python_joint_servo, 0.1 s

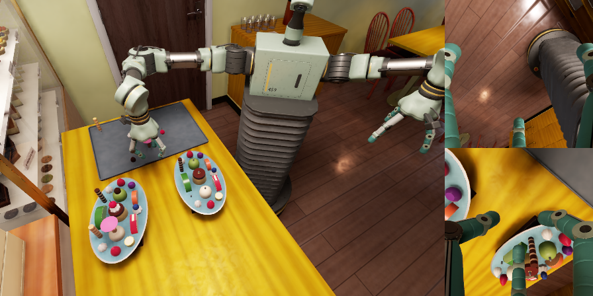R joints 100 75 -93 97 -122 115 33, 436 -476 154, 2 6 -100, -64 76 3, 54, tips 0 -35 147, 31 18 147, -30 17 147. L joints 130 59 -102 112 -109 129 -62, 392 311 311, 0 0 -100, 35 -94 0, 142, tips 0 82 147, 71 -41 147, -71 -41 147. Torso joints 334. Base. Camera 939 -186 766, -67 -4 -74, -11 99 4
right.servo_j([1.748, 1.314, -1.623, 1.689, -2.138, 2.014, 0.583])
right.gripper.move(0.054)
right.move_thumb(0.000, -0.035, 0.147)
right.move_index(0.031, 0.018, 0.147)
right.move_middle(-0.030, 0.017, 0.147)
left.servo_j([2.266, 1.023, -1.775, 1.949, -1.904, 2.258, -1.079])
left.gripper.move(0.142)
left.move_thumb(0.000, 0.082, 0.147)
left.move_index(0.071, -0.041, 0.147)
left.move_middle(-0.071, -0.041, 0.147)
torso.move(0.334)
base.move(0.000, 0.000, 0.000)

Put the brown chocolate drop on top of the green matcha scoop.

right.servo_j([1.720, 1.411, -1.657, 1.635, -2.160, 1.969, 0.364])
